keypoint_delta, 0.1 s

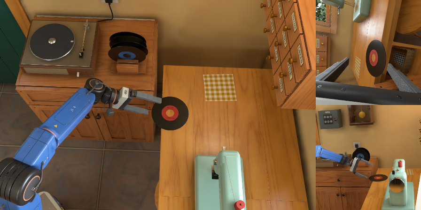R -17 1303 627, 90 43 -5, -43 90 2, 128. Camera 2131, 1 90 44, 100 -1 0

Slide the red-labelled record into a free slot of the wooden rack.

R511522501497483499514490497
